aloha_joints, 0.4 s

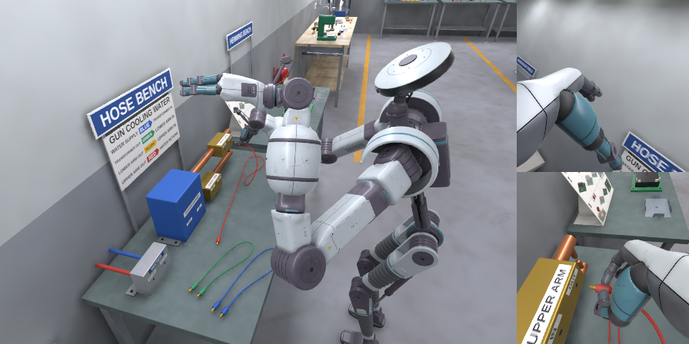R joints 65 13 -30 93 1 -110 119, 858 -127 193, 50 30 -81, 11 -95 -28, 3, tips 25 41 133, 28 72 136, 9 57 78. L joints 71 64 8 130 33 -92 94, 569 493 754, 95 -16 -28, -27 -87 -41, 119, tips 21 14 152, 30 -130 154, 6 -130 154. Torso joints 508. Base. Camera 53 1179 1058, 39 -73 -57, -89 -45 -4
[1.246, 1.125, 0.141, 2.266, 0.581, -1.610, 1.634, 1.00, 0.021, 0.014, 0.152, 0.030, -0.130, 0.154, 0.006, -0.130, 0.154, 1.134, 0.219, -0.531, 1.625, 0.023, -1.924, 2.083, 0.02, 0.025, 0.041, 0.133, 0.028, 0.072, 0.136, 0.009, 0.057, 0.078, 0.508, 0.000, 0.000, 0.000]

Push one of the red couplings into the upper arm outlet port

[1.249, 1.126, 0.139, 2.268, 0.581, -1.612, 1.635, 1.00, 0.021, 0.013, 0.152, 0.030, -0.130, 0.154, 0.006, -0.130, 0.154, 1.162, 0.189, -0.537, 1.560, -0.012, -1.916, 2.114, 0.00, 0.026, 0.052, 0.128, 0.030, 0.061, 0.130, 0.009, 0.056, 0.078, 0.508, 0.000, 0.000, 0.000]
